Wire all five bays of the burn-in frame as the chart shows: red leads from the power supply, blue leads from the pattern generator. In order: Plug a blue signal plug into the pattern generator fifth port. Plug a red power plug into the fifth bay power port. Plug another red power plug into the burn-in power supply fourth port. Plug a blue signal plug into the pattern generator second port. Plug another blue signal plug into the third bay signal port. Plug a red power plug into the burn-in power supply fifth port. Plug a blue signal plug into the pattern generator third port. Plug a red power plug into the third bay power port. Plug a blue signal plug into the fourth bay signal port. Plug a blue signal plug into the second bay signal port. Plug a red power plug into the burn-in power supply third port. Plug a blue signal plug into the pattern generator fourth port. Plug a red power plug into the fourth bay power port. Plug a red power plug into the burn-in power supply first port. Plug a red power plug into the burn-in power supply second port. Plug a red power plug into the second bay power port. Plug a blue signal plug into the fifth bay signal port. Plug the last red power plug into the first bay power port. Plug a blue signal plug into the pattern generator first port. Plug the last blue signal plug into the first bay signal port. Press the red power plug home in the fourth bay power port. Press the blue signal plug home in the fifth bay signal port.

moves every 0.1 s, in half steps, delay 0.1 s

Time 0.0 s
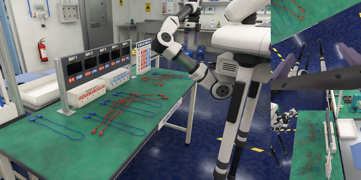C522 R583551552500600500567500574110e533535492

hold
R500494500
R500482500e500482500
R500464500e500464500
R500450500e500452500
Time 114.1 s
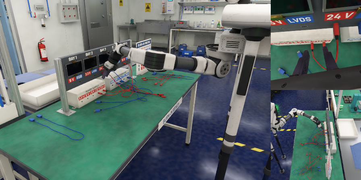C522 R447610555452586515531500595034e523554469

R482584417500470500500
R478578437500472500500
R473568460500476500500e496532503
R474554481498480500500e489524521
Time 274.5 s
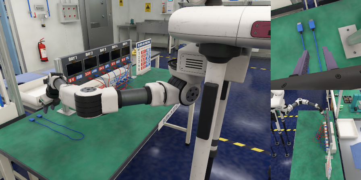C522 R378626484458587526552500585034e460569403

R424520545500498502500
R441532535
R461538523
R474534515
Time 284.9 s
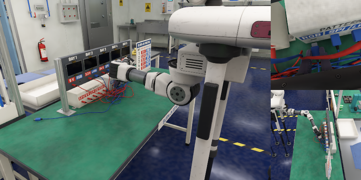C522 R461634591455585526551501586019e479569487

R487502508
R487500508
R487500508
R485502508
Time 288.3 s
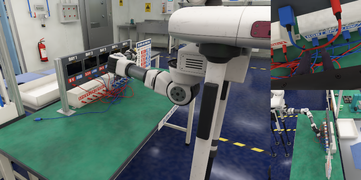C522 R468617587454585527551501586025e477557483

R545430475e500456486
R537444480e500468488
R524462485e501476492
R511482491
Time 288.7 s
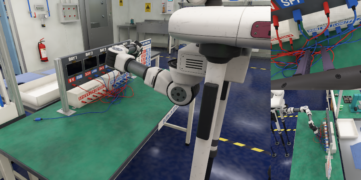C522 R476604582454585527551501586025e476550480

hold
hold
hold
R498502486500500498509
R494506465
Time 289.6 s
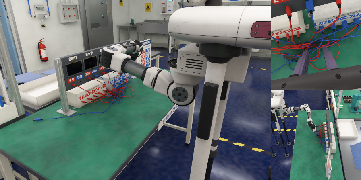C522 R474605568455586525549500587034e468548466

R472518388498492498500e462498402
R467520391498492498500e468498401
R459520392498492498500e473502398
R453520395498494498500e479500395
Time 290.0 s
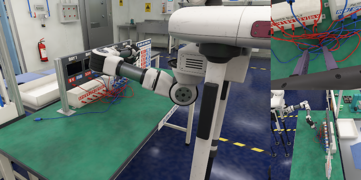C522 R469608546455586523545500589034e462548446

R448518399500494500500e485502395
R444518400500492500500e491504394
R442518400498492500500e497506395
R440520402498492500500e503506396
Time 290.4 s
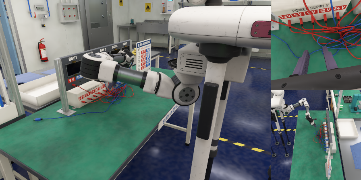C522 R458612525454586521541500591034e459549425

R442518402500494500500e509508394
R442518402500494500500e515508395
R440518402498492500500e520508402
R435518405498492500500e525506410
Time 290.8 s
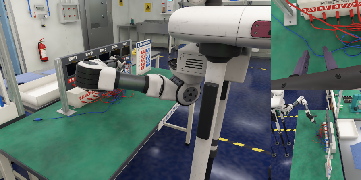C522 R447615506454587519537500593034e462550404

R429518410500492500500e527512415
R422516418500494500500e528510425
R412516429e524514440
R405516438500498502500e520512456
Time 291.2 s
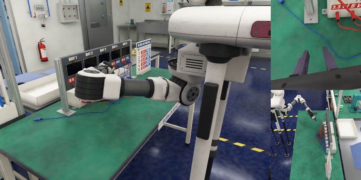C522 R433619489453587516533500594034e467553389

R400516447
R395514455500498502500
R392512462500498500500
R391512468e491518511
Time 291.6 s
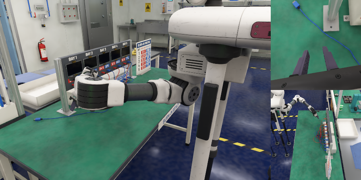C522 R412622478453587516532500595034e469557385

R389510482500498500500e485514524
R390506496500496502500e476514543
R391504517500494502500e468524564
R391502531500494502500e466524578
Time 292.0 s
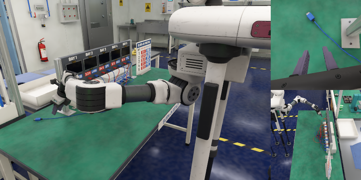C522 R390624475453587515530500595034e465561393

R396504541502494500500e466524591
R404508542500494500500e469524599
R423522537e479526586
R442534527500498502500
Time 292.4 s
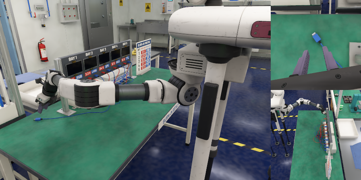C522 R370626482453587513526500596034e459566411

R462540517
R474534511
R487522506
hold
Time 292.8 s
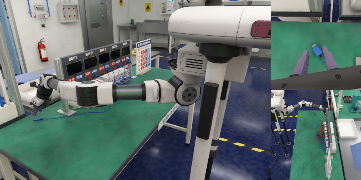C522 R363633485452587513526500597034e457571418

hold
hold
hold
R500500500500500500506
hold
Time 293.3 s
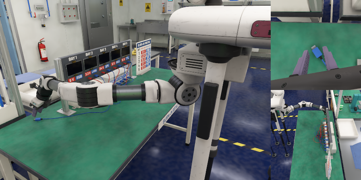C522 R362633486452587513526500597034e457571418

hold
hold
R502502500500498500500
R502506500500496500500
R502514500500492500500
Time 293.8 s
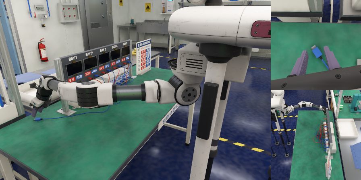C522 R363633486452587513526500597040e457571418

R502524500500488500500
R502528500500486500500
R502528500500490500500
R500524500
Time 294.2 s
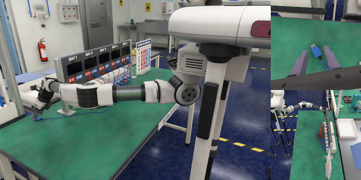C522 R363638485451587509518500598040e457573420

R498522500
R496518500
R498512500
hold
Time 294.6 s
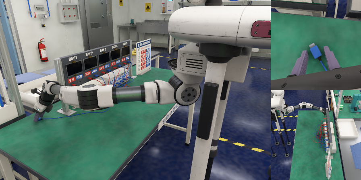C522 R363642486451587508517500599040e457575421

hold
R500502500500500500470
hold
hold
hold
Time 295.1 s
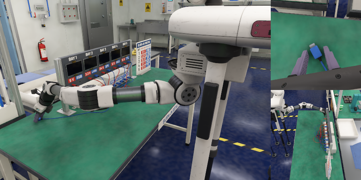C522 R363642485450586508517500599023e457575421

hold
hold
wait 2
R508488499e499484492
R516472498
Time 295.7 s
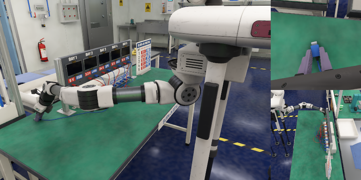C522 R363642486450587508517500599019e457575420

R529448492
R546436488
R567442478500502498500e515454425
R585460468500506498500e521456414
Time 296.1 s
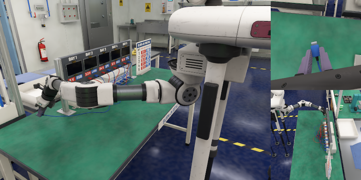C522 R372631483450586509517500599019e459567410

R598476462500508498500e528462407
R603480467500510500500e531468413
R606476487500510500500e529470433
R604470509498512498500e521468458
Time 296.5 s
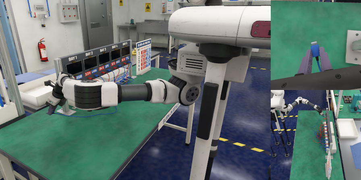C522 R389626477451586511522500598019e463561396

R594464538498512498500e509468489
R583458561500512498500e498472516
R577458574500512500500e492474531
R575456578500512500500e492470535
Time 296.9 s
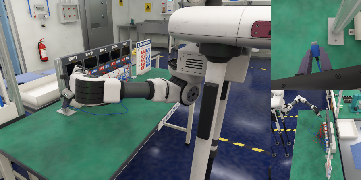C522 R409618487452586515531500595019e465554394

R575456578500512500500e491470541
R575456578500512498500e490472547
R573458578500512498500e490476549
R571458577500512500500e491474555
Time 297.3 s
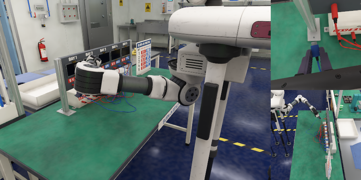C522 R422610501454587519537500593019e464549400

R554462581500514500500e490480561
R533468587500514500500e489488571
R492482582500514498500e488504567
R463496570500512500500e487518557
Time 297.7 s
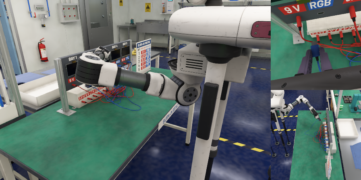C522 R431603517455587522546500589019e462545412

R452504548502510500500e491516541
R462504533e495512528
R471500519
R478498513
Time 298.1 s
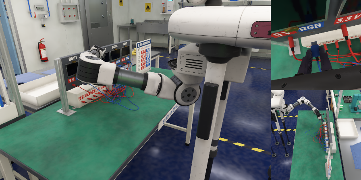C522 R423604527457587525551500586019e460548422

R487500508
R494500503
hold
hold
hold
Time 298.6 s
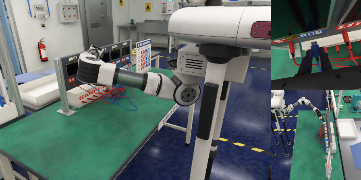C522 R421603528457587525551500586019e460549424

R500500500498500502500
R500498502498500504500
R495498505
R491500507
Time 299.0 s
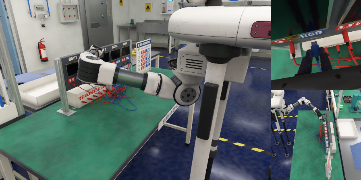C522 R420603528455586525551502586019e460548425

R489502509
R487500508
R487500508
R487500506
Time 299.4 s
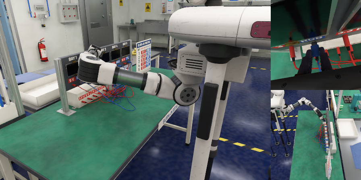C522 R418603530456586524551502586019e459549427

R485500508
R481500510
R481500510
R483500510
